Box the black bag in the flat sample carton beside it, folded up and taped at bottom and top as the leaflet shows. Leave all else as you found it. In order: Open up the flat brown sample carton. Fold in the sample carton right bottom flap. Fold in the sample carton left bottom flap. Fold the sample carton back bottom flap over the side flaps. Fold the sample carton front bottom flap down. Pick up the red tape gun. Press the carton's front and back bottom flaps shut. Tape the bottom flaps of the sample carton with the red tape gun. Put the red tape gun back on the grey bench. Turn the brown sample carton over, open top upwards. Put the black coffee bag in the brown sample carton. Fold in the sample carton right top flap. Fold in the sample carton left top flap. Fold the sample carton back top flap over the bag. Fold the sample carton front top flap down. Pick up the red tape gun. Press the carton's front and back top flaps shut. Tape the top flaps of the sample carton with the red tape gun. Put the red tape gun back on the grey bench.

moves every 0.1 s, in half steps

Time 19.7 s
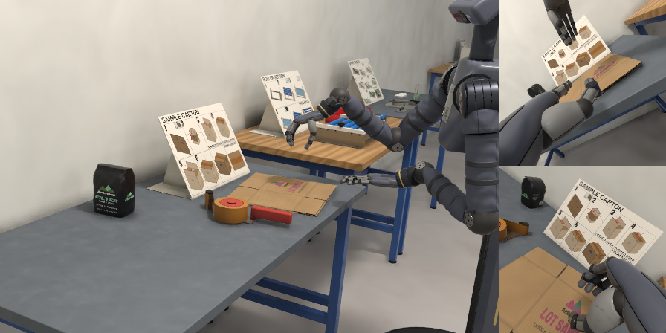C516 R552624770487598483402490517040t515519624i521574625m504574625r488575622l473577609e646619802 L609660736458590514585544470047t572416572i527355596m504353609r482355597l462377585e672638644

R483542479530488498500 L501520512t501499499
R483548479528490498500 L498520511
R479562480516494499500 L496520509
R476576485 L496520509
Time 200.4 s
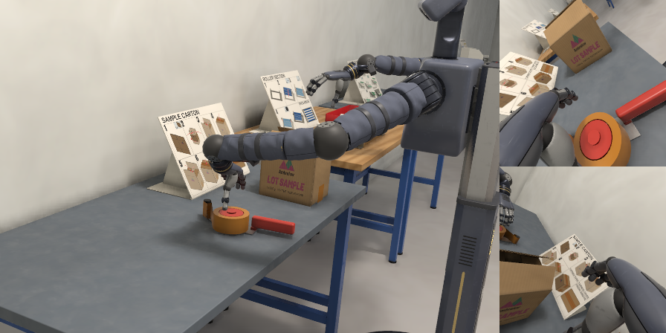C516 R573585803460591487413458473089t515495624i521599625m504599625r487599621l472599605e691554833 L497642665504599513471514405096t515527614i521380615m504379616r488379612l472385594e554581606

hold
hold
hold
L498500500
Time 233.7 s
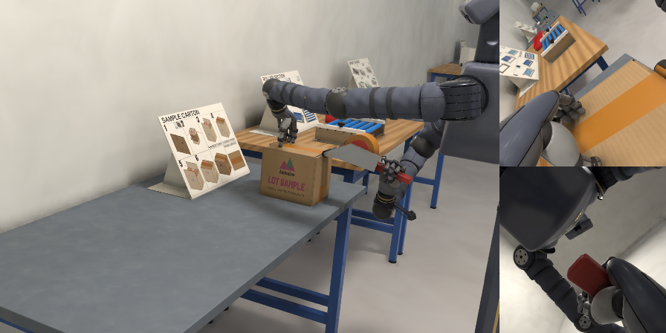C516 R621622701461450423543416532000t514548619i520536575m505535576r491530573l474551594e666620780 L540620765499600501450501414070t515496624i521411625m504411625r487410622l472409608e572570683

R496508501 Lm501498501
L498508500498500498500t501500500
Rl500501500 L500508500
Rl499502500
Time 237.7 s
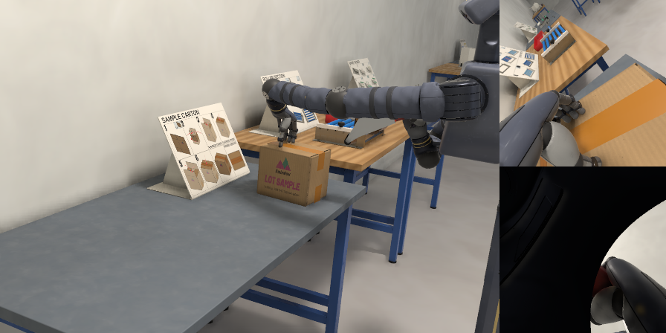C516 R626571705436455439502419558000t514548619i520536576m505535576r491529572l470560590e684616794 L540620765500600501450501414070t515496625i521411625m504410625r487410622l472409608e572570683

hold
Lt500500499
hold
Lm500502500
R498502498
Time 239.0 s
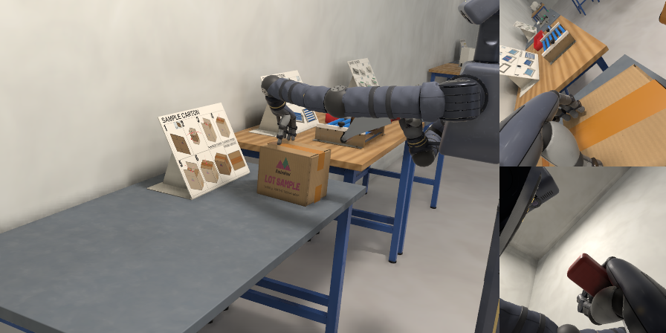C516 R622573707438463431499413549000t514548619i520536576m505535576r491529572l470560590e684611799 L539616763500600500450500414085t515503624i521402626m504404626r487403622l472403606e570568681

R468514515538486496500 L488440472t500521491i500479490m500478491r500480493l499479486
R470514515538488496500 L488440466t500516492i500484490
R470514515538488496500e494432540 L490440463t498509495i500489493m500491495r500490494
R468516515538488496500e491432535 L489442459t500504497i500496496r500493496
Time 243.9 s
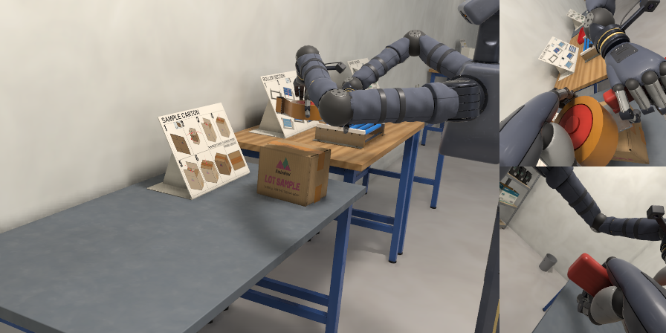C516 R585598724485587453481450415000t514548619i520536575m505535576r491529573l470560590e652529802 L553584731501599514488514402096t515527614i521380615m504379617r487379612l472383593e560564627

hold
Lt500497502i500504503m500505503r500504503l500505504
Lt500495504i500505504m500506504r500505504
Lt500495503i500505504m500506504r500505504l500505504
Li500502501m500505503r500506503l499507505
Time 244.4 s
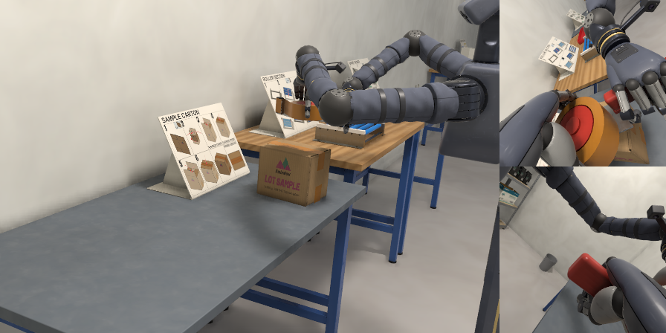C516 R585598723485587452481450415000t514548619i520536575m505535576r491530573l470560590e652529802 L553584731501599514488514402096t515522617i521384618m504385621r487383616l473391599e560564627

Lt500498501m500506503r500506503l499508505
Lt500498501i500500499m500505503r500506503
Lt500497502m500505503l500504502
Lt500497502m500499500r500504502l500505503
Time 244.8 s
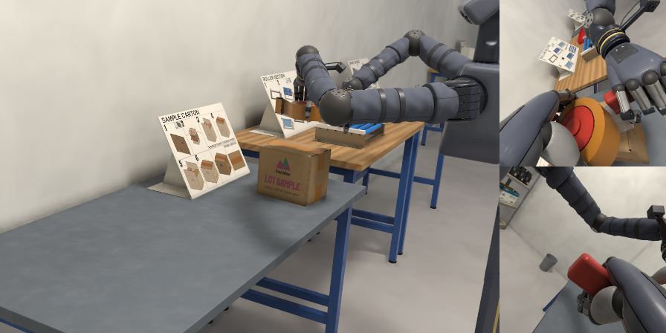C516 R585598723485587452481450415000t514548619i520536575m505535576r491530573l470560590e652529802 L553584731501599514488514402096t515519619i521384618m504390624r487390620l473402606e560564627

Lt500496503i500499500r500504502l500505502
Lt500495503m500498498l500501501
Lt500495503i500499500r500503501l500498499
Lt501483504i500507503m500507502r500499500l500490495
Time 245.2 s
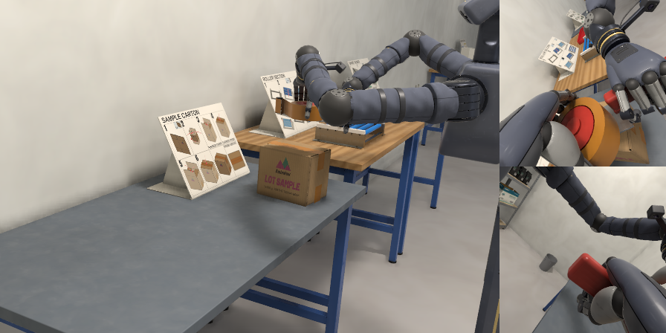C516 R585598724485587453481450415000t514548619i520536575m505535576r491530573l470560590e652529802 L553584731501599514488514402096t514516621i521383618m504388622r487393621l472403606e560564627

Lt501466505i499516505m500512503
Lt502454502i499522506m500516503l500493496
Lt502461500m501517502r500509502
R502496500503500503500 Lt502462500i499519505m501518502r500511503
hold
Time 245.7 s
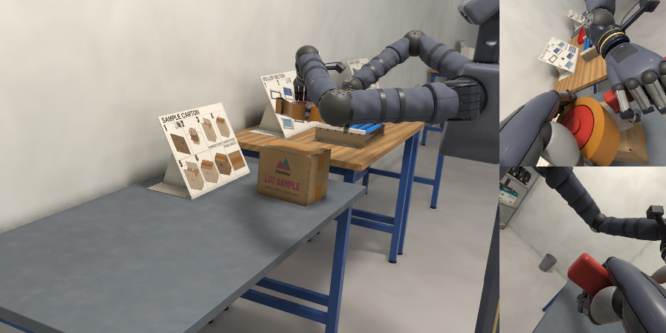C516 R585598724485587452480450416000t514548619i520536575m505535576r491530573l470560590e652529802 L553584731502599514488514402096t514507623i521388619m504389623r487394621l472396603e560564627

Li499519505r500503501
Lr501504501
R500498498500500502500t500511496i500499495m500499495r500500496
Rt500504499i500500498m500499498r500500498 Lr501510502
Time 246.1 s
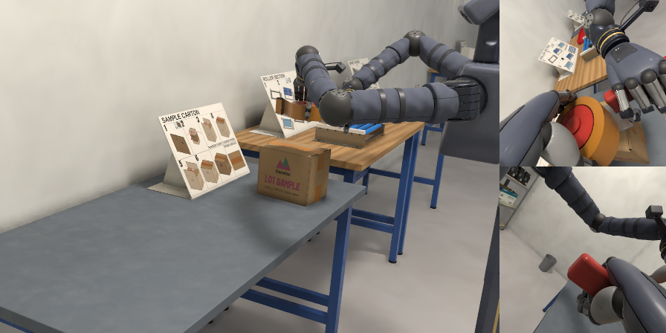C516 R585598723485586452480450416000t514548619i520536575m505535576r491530573l470560590e652530802 L553585731501599514488514402096t514506624i521387619m504388623r487392621l472396603e560564627

R500498500502500502500t500499500i500501500m500501500r500501500
Rt500498500i500501501r500501501l500502501
Rt499498500i500502501m500502501r499502501l499503501 Lt501463500m501519502r500505502
Rt499498500i500502501m500503501r499503501l499504501
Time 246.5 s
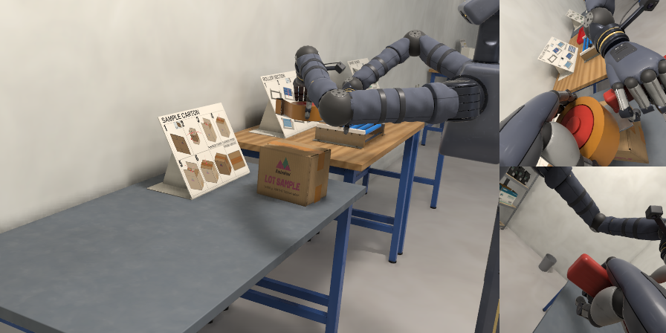C516 R585598724485587452480450416000t514543620i520537578m505536578r491530576l470562591e652529802 L553585731502599513488513402096t515506624i521387619m503389623r487392621l472396602e560564627

Rt499478504i501516532m500519530r497522530l499514513
Rt499459504i503548547m500544543r496548543l500527517 Lr501510502
Rt498445500i501559543m499566540r497570538l499531512
Rt501460499i500551518m499542520r499552518l501524501
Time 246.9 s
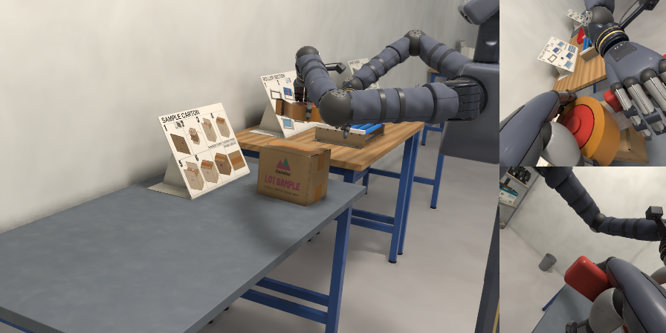C516 R585598724485587453480450416074t513498624i522587627m504587624r487586621l468592608e652529802 L553585731502599513488513402096t516506624i521387619m503389623r487393621l472396602e560564627

Rt502484499i499523501m500522503r501525503l503512497 Lt498463500r501506502
Rt502500501m500506500r501506500l504505498
Ri500501499l503502499
Rt500503501i500501499m500505501r500503500 Lt498464500r501510502
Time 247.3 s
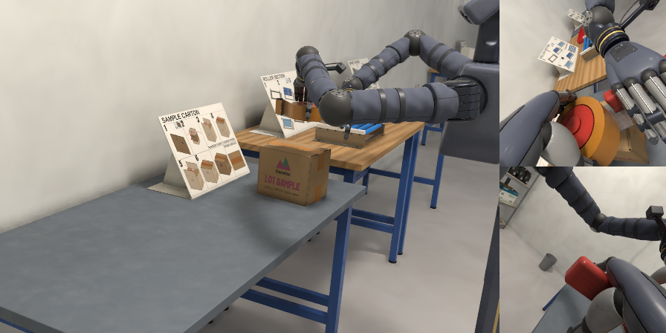C516 R585598724485587453480450415093t515491624i521599626m504599625r488600621l472600605e652529802 L553585731501599513488513402096t516506624i521387619m503389623r487393621l472396602e560564627

hold
hold
Ri500501500 Lt497464500r501506502 B503500501
B514500504
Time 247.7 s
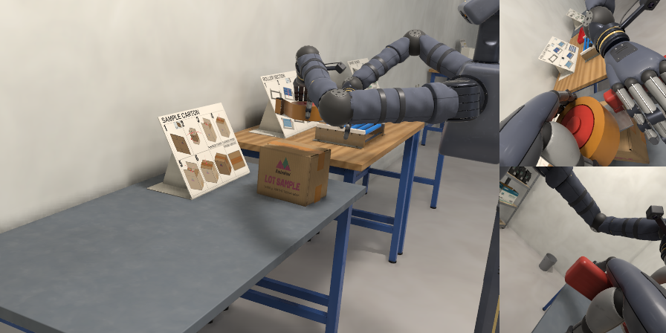C516 R584598724485587453480451415093t515493624i521601625m504601625r488601621l472601604e652529802 L553584731501599514488514402096t515506624i521387619m503389623r487393621l472396602e560564627

B528500509
R493504504 Lt497464500r502510502 B540501514
L489502504 B550501517
B556501517
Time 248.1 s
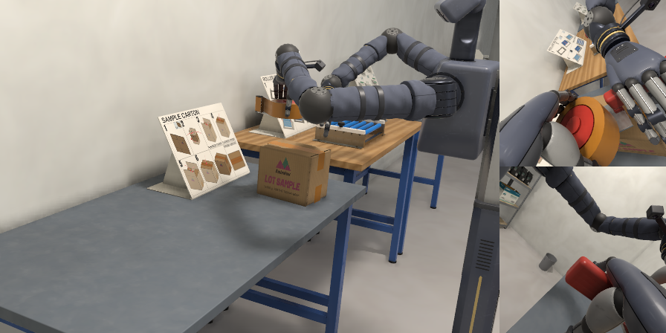C516 R565598729487587452484451415093t515493624i521601625m504601625r488601621l472601604e633529809 L533585735501599513493513401096t515506624i521387619m503389623r487393621l472396602e548564630

Lr501508502 B557501517
B553501517
L506494499502500500500 B546501515
L505494497m502519503r502512503 B536501511
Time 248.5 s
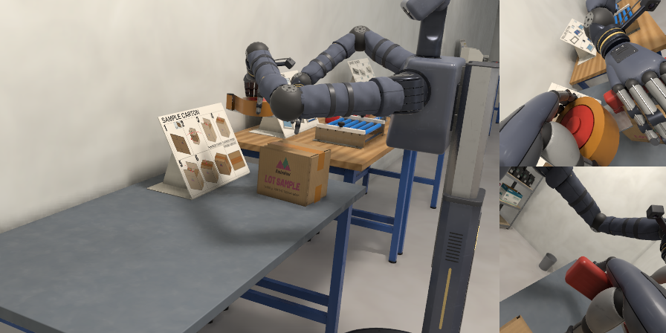C516 R543599734490587451488450414093t515493624i521601625m504601625r488601621l472601604e606529817 L511585738500599514498514401096t514506624i521387619m503389623r487393621l472396602e530564635

B523500506
hold
Lm502519502r501509502
Lr501511503
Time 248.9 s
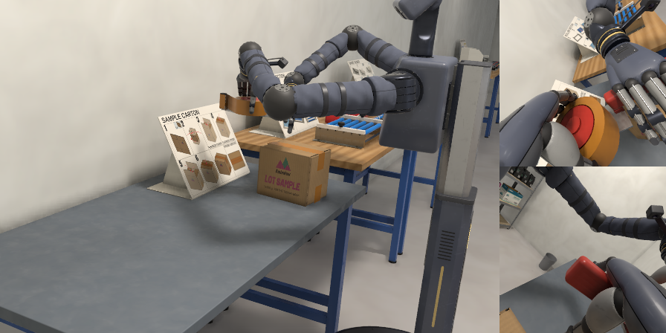C516 R540598734490587451489451414093t515493624i521601625m504601625r488601621l472601604e599529819 L508584739500599514498514401096t514506624i521387619m504388623r487393621l472396602e525564636

hold
hold
hold
hold
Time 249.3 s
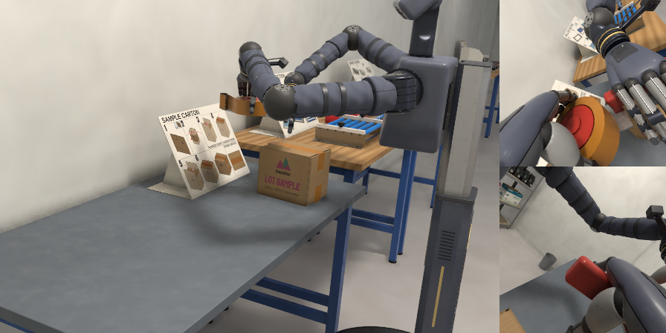C516 R539598734490587451489451414093t515493624i521601625m504601625r488601621l472601604e599529819 L507585739500599514498514401096t514506624i521387619m504388623r487393621l472396602e525564635

hold
hold
hold
R502470518
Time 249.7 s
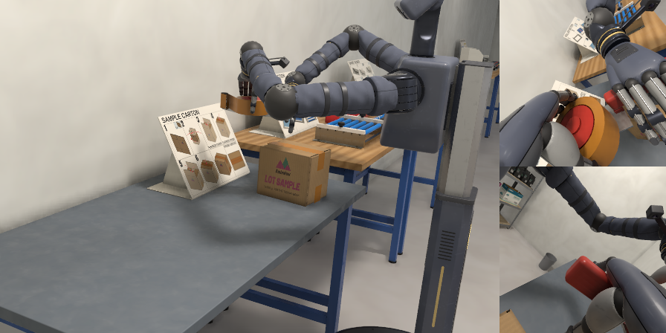C516 R540598735490587452489451414093t515493624i521601625m504601625r488601621l472601604e599529819 L508584739500599514498514401096t514506624i521387619m504388623r487393622l472396602e525564635

R508438535e538466514
R513426540e547468520
R512426538e545478521
R510426539e543482519 Lt497465500i498521505
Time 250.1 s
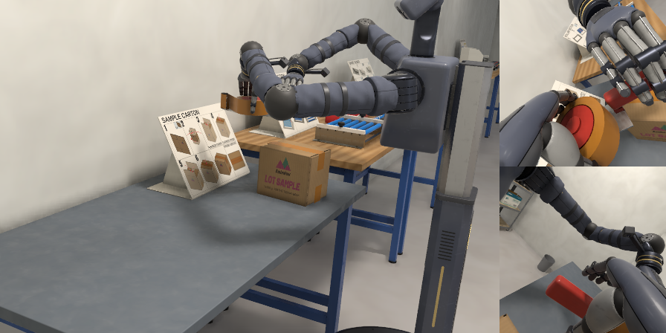C516 R542581743489587451489450414093t515493624i521601625m504601625r488601621l472601604e609523823 L508584739500599514498514401096t514506624i521387619m504388623r487393622l472396602e525564635

R505436544e542480515 L496498493
R499466562505504497500e537498521 L483498459500506500500
R494498583511510494500e533518528 L469502425500512500500
R491514592515512493500e529526529 L470524418500512500500
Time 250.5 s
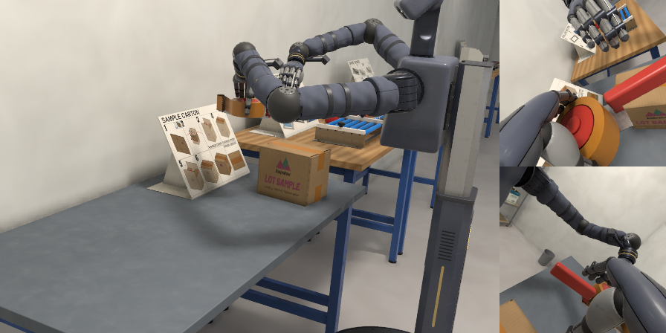C516 R542576759490590457483456412093t515493624i521601625m504601625r488602621l472601604e617522828 L503585728500599514493514401096t514506624i521388619m504388623r487393622l472396602e527565630

R489516592515512493500e525524523 L476552427500510498500
R487516593515512495500e520524518 L482570434500508498500
R490516594515512495500e517518515 L484574436500508500500
R492516594513512493500e513518514 L486574437500508500500
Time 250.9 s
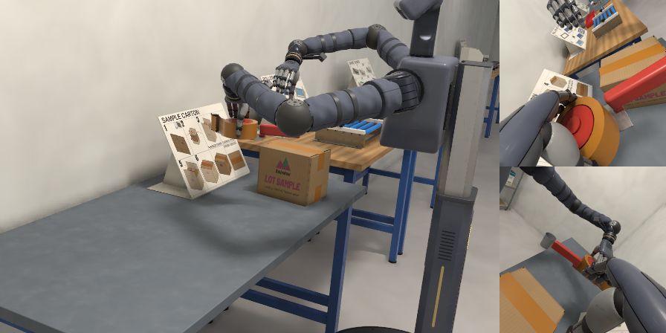C516 R539580781490594468473466410093t515493624i521601625m504601625r488602621l472601604e623527832 L499601713502599514486514402096t514506624i521388619m504388623r487393622l472396602e533571619

R492516594513512493500e508514509 L489576441500508500500
R489514592515512495500e504516507 L494578442500508500500
R487516591515512495500e499518506 L493578440500506500500
R483534581515512493500 L493576440500506500500
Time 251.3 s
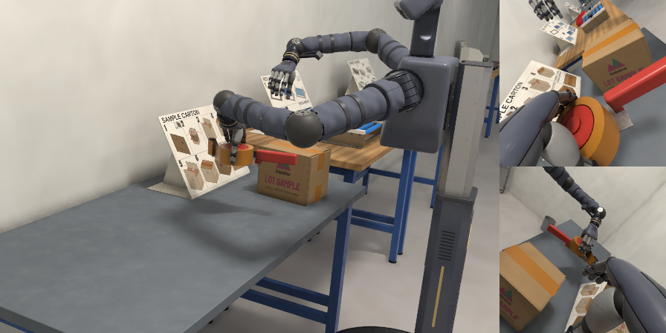C516 R537584802492597478463477410093t515493624i521601625m504601625r488602621l472601604e624531834 L497619700502599514481514403096t514506624i521388619m504388623r487393622l472396602e539576612

R478552566515512493500 L497576439500508498500
R473566555515510495500 L497578439500508498500
R469574548515510495500e466534495 L496578444498506500500
R469578544515512495500e464542495 L499578466498504500500
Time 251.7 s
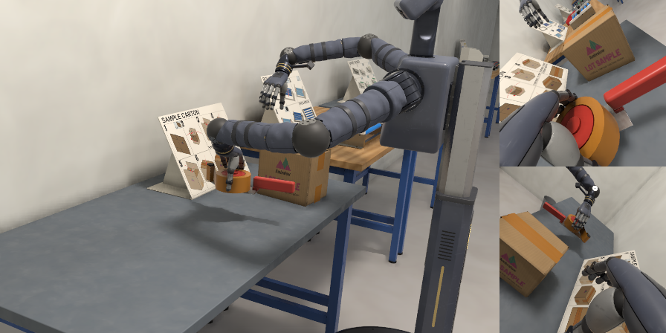C516 R530600814496599490454489412093t515493624i521601625m504601625r488602621l472601604e617537833 L496637687503599513476514404096t514506624i521388619m504388623r487393622l472396602e543580608

R469580544513512495500e461538490 L501578487
R467580548513512495500 L502578500t497466500r502512503
R470574543513510495500 L500572502
R483544524510506498500 L502550502
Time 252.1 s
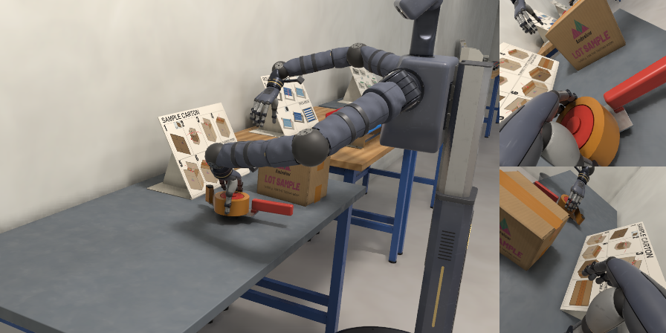C516 R524616824501600499447499415093t515493624i521601625m504601625r488602621l472601604e608546830 L496655687504599513475513404096t514506624i521388619m504388623r488393622l472396602e544587611

R495512507 L502526500
L502512498
L502510500
hold
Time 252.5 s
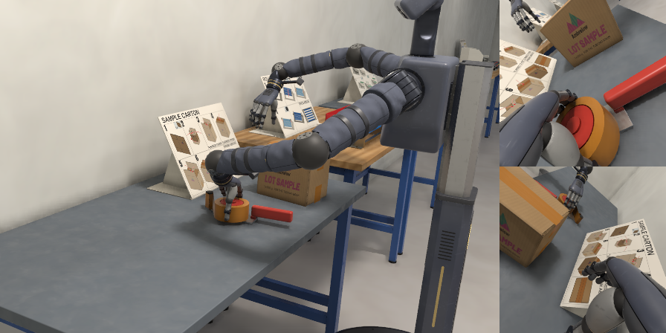C516 R524617824500600500447500415093t515493624i521601625m504601625r488602621l472601604e607546830 L496658687504599513475513404096t514506624i521388619m504388623r488393622l472396602e544590613

hold
hold
hold
L502500500t498476502i498516505m501514502r501510502
